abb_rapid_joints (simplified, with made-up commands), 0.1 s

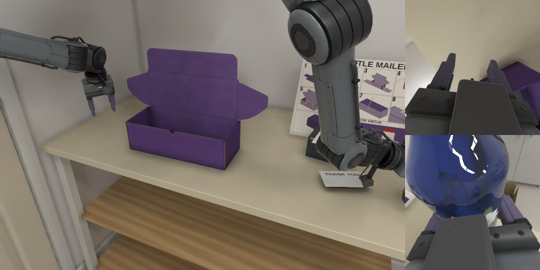R joints -15 42 -33 51 49 -27 87, 249 -727 129, 43 -83 -35, -89 -46 1, 78. L joints -36 17 -19 113 29 -65 49, 225 273 132, 18 18 -97, 79 -61 3, 60. Torso joints 762. Base. Camera -533 -510 567, 78 40 -47, 44 -90 -3
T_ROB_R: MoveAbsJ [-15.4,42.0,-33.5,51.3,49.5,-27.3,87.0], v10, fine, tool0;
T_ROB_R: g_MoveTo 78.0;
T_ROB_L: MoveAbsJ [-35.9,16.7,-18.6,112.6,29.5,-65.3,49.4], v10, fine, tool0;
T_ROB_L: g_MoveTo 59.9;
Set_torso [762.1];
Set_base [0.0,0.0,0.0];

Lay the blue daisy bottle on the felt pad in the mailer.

T_ROB_R: MoveAbsJ [-23.9,49.5,-31.0,69.3,49.8,-37.0,86.0], v800, fine, tool0;
T_ROB_R: g_MoveTo 68.1;
T_ROB_L: MoveAbsJ [-35.9,16.8,-18.7,112.6,29.6,-65.3,49.4], v10, fine, tool0;
